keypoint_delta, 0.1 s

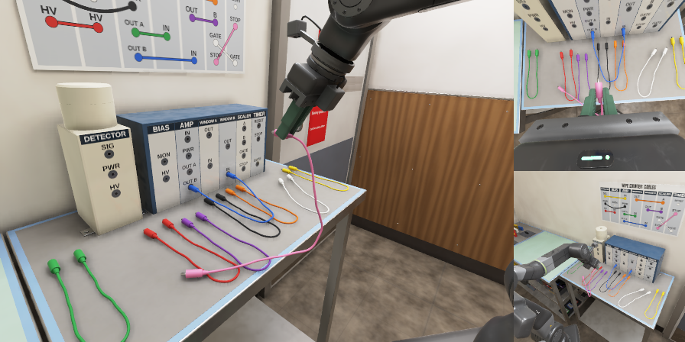R 58 102 477, -38 86 33, 66 1 75, 12. Base. Camera 345, 1 36 93, 100 -3 0

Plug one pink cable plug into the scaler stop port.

R522515545509501511493500492 B500500500
